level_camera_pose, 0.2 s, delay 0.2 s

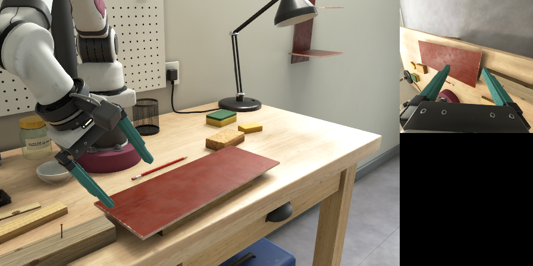R -113 255 494, 36 86 37, -59 51 -62, 80. Camera 381, 0 34 94, 100 0 0
R472564374536586537441551438080

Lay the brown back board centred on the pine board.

R471558373531589533439546435080
